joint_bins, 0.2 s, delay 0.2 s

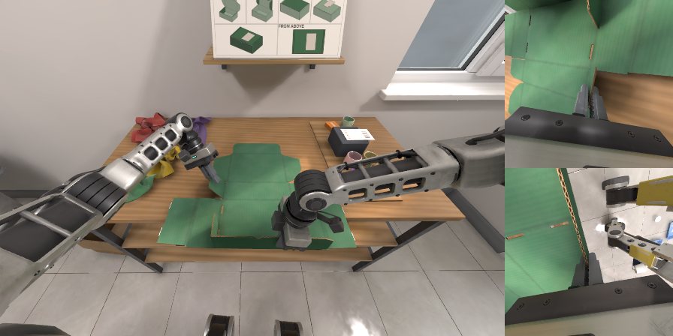R joints 84 31 -115 119 77 -59 -3, 300 -57 57, -9 17 -98, -99 -7 8, 4. L joints 51 21 -40 51 74 -101 14, 496 164 52, -32 -45 -84, -2 89 -46, 6. Torso joints 435. Base. Head 4 47. Camera 119 6 528, 68 5 -73, 7 -100 0

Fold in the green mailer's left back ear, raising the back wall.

128 128 128 128 128 128 128 0 126 130 129 136 127 129 131 0 128 128 128 128 128 128
